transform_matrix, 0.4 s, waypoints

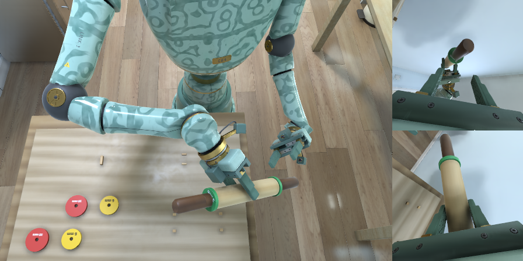R 545 -67 227, 70 40 -59, 39 48 79, 45. L 470 87 138, 55 -65 52, 8 66 75, 60. Base. Camera 650 -220 914, -39 11 -91, 26 97 0
right matrix: -0.595 0.387 0.705 0.545 0.782 0.479 0.397 -0.067 -0.184 0.788 -0.588 0.227; gripper: 0.045
left matrix: 0.832 0.076 0.549 0.470 0.371 0.660 -0.653 0.087 -0.413 0.747 0.521 0.138; gripper: 0.060
base: 0.000 0.000 0.000

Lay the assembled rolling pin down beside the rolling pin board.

right matrix: -0.458 0.659 0.596 0.546 0.883 0.262 0.390 -0.095 0.101 0.705 -0.702 0.205; gripper: 0.034
left matrix: 0.834 0.075 0.547 0.451 0.369 0.662 -0.652 0.096 -0.411 0.746 0.524 0.130
